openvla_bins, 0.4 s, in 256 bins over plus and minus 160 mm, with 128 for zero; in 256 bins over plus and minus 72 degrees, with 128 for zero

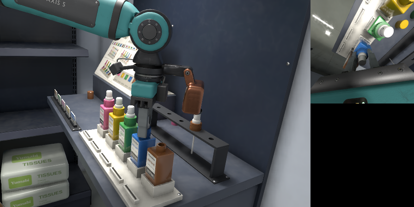R -26 60 589, -9 95 31, 19 -29 94, 31. Camera 1165, 9 -95 -31

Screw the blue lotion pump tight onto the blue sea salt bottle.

128 128 129 121 208 154 61
